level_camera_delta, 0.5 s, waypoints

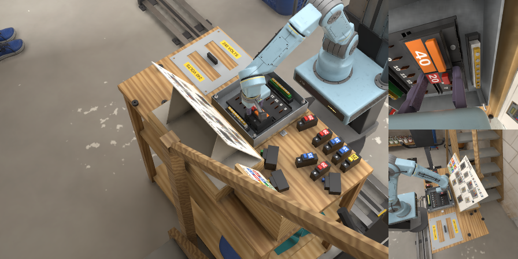R 113 1534 1055, 0 100 -1, -81 -1 -59, 43. Base. Camera 1613, -5 84 54, 100 6 0

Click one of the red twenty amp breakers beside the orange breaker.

R500497500499500500512 B500500500
